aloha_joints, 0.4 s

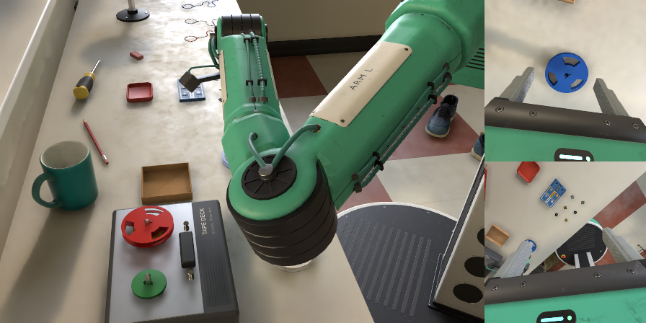R joints 114 6 -91 76 -67 97 -109, 574 71 359, 0 0 -100, 0 -100 0, 110. L joints 34 68 -47 136 68 -96 97, 383 309 47, 1 1 -100, 61 -80 0, 92. Torso joints 537. Camera 56 968 576, 34 -71 -62, -90 -44 1
[0.600, 1.182, -0.828, 2.373, 1.194, -1.671, 1.690, 0.84, 1.988, 0.105, -1.591, 1.334, -1.174, 1.689, -1.894, 1.00, 0.537]

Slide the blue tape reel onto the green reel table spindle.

[0.578, 1.148, -0.843, 2.365, 1.152, -1.673, 1.754, 0.84, 1.988, 0.105, -1.590, 1.333, -1.173, 1.690, -1.894, 1.00, 0.536]
